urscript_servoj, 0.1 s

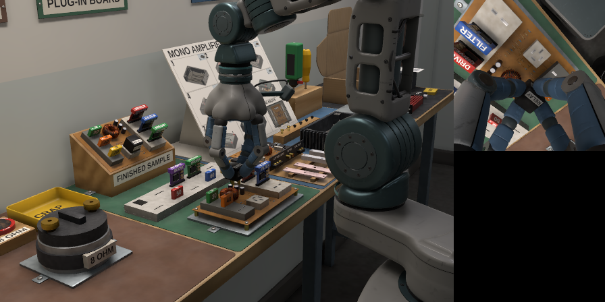R joints 28 -15 -9 125 -4 64 -94, 470 -124 98, 1 3 -100, 10 100 3, 21, tips 0 -19 156, 20 0 157, 0 21 157, -20 0 156. Torso joints 526. Base. Camera 12 727 450, 46 -83 -32, -88 -48 -2
servoj([0.4821, -0.2592, -0.1608, 2.1827, -0.0619, 1.1188, -1.6422])
rq_move(222)
set_thumb([0.000, -0.019, 0.156])
set_index([0.020, 0.000, 0.157])
set_middle([0.000, 0.021, 0.157])
set_ring([-0.020, 0.000, 0.156])
set_torso([0.526])
set_base([0.000, 0.000, 0.0000])

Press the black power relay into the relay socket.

servoj([0.5328, -0.2699, -0.2314, 2.3065, -0.0522, 1.0772, -1.6916])
rq_move(245)
set_thumb([0.000, 0.010, 0.137])
set_index([-0.025, 0.000, 0.120])
set_middle([0.000, -0.023, 0.121])
set_ring([0.024, 0.000, 0.121])
